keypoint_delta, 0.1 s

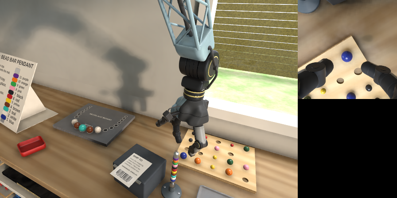R 137 404 483, -1 100 0, -48 -1 88, 45, tips 0 -35 176, 30 125 157, 0 33 178, -30 124 157. Camera 480, 2 44 90, 100 -3 0

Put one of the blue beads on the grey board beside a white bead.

R499521501496500509506500491t500506500m500494500r500500500
